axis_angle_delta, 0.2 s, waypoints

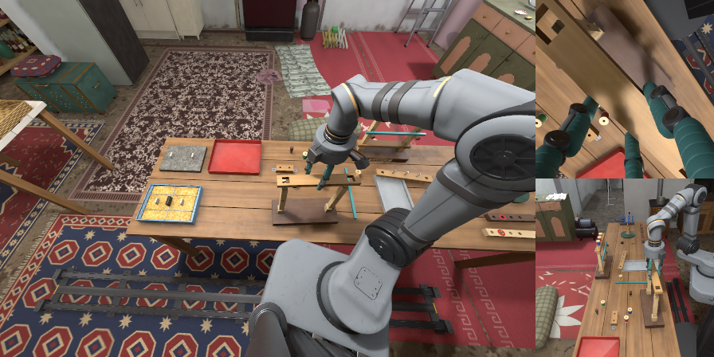R 370 135 319, 0 0 -100, -94 -35 0, 57. Base. Camera 4 191 854, 49 17 -86, 32 -95 0

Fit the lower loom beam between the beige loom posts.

position: 0.2 0.0 -0.9; rotation: 0.03 0.12 -0.99 0.1; gripper: 4.8
base: 0.0 0.0 0.0
